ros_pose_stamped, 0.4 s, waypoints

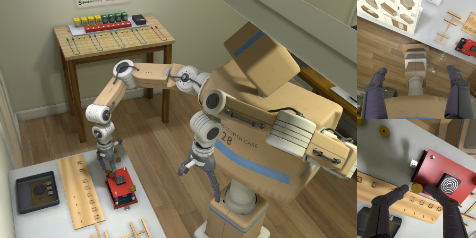R 267 -511 914, 0 0 -100, 3 100 0, 33, tips 0 -25 146, 0 25 147. L 284 -21 1233, 0 0 -100, 0 -100 0, 126, tips 0 75 146, 0 -74 147. Base. Camera 915 409 2095, -60 -50 -62, -67 74 5
right_pose: {position: {x: 0.2669, y: -0.5107, z: 0.9143}, orientation: {x: 0.015, y: 1.000, z: 0.002, w: 0.001}}
right_gripper: {position: 0.0331}
right_thumb: {thumb_x: 0.0000, thumb_y: -0.0249, thumb_z: 0.1463}
right_index: {index_x: 0.0000, index_y: 0.0248, index_z: 0.1467}
left_pose: {position: {x: 0.2841, y: -0.0208, z: 1.2328}, orientation: {x: -1.000, y: 0.000, z: 0.001, w: 0.001}}
left_gripper: {position: 0.1261}
left_thumb: {thumb_x: 0.0000, thumb_y: 0.0746, thumb_z: 0.1460}
left_index: {index_x: 0.0000, index_y: -0.0740, index_z: 0.1466}
base: {forward: 0.0000, left: 0.0000, turn_left: 0.000}

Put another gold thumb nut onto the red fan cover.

right_pose: {position: {x: 0.2632, y: -0.5140, z: 0.9343}, orientation: {x: 0.015, y: 1.000, z: 0.002, w: 0.001}}
right_gripper: {position: 0.0338}
right_thumb: {thumb_x: 0.0000, thumb_y: -0.0257, thumb_z: 0.1463}
right_index: {index_x: 0.0000, index_y: 0.0257, index_z: 0.1466}
left_pose: {position: {x: 0.2838, y: -0.0206, z: 1.2329}, orientation: {x: -1.000, y: 0.000, z: 0.001, w: 0.001}}
base: {forward: 0.0004, left: 0.0003, turn_left: -0.001}
